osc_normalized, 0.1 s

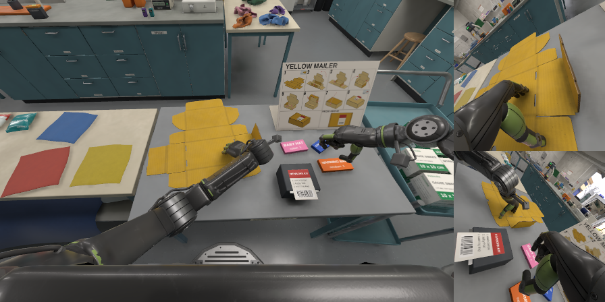R 424 -356 958, 6 9 -99, 64 76 11, 27, tips 16 18 107, 16 76 108, 6 43 74, -10 40 66, -22 39 60. L 496 -55 815, 3 1 -100, -82 -58 -3, 96, tips 15 10 122, 21 -106 124, 4 -106 125, -13 -107 121, -28 -104 102. Base. Head 0 54. Camera 94 -4 1431, 59 0 -81, 0 -100 0

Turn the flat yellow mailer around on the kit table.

[0.000, 0.000, 0.000, 0.000, 0.000, 0.000, 0.43, 0.000, 0.000, 0.000, 0.000, 0.000, 0.000, 0.000, 0.000, 0.000, 0.000, 0.000, 0.000, 0.000, 0.000, 0.000, -0.018, 0.017, 0.004, -0.002, 0.004, 0.078, -1.00, 0.000, 0.000, 0.000, 0.000, 0.000, 0.000, 0.000, 0.000, 0.000, 0.000, 0.000, 0.000, 0.000, 0.000, 0.000, 0.000, 0.000, 0.000, 0.000, 0.000]
